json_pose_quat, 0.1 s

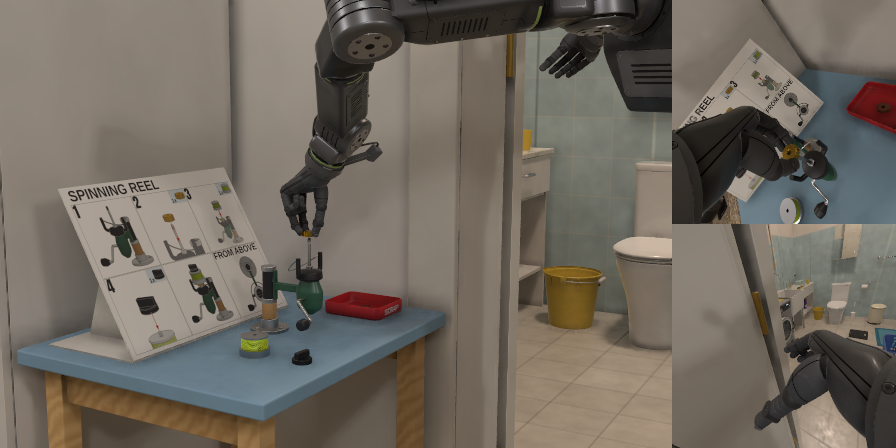R 491 -103 460, 59 47 -66, 64 -77 2, 81, tips 13 -10 103, 18 89 104, 3 90 105, -11 90 102, -24 88 86. L 520 398 187, 0 0 -100, -97 -22 0, 17, tips 13 -24 104, 20 -54 106, 6 -53 105, -9 -35 47, -18 -35 42. Base. Camera -831 1138 437, 85 -50 -16, -51 -86 0
{"right": {"position": [0.491, -0.103, 0.460], "rotation": [0.132, -0.853, -0.316, -0.393], "gripper": 0.081, "thumb": [0.013, -0.010, 0.103], "index": [0.018, 0.089, 0.104], "middle": [0.003, 0.090, 0.105], "ring": [-0.011, 0.090, 0.102], "little": [-0.024, 0.088, 0.086]}, "left": {"position": [0.520, 0.398, 0.187], "rotation": [0.001, -0.783, 0.623, 0.000], "gripper": 0.017, "thumb": [0.013, -0.024, 0.104], "index": [0.020, -0.054, 0.106], "middle": [0.006, -0.053, 0.105], "ring": [-0.009, -0.035, 0.047], "little": [-0.018, -0.035, 0.042]}, "base": [0.000, 0.000, 0.000]}

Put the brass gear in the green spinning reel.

{"left": {"position": [0.519, 0.398, 0.181], "rotation": [0.001, -0.783, 0.622, 0.001], "gripper": 0.002, "thumb": [0.014, -0.035, 0.101], "index": [0.019, -0.048, 0.104], "middle": [0.005, -0.048, 0.103], "ring": [-0.009, -0.036, 0.046]}}
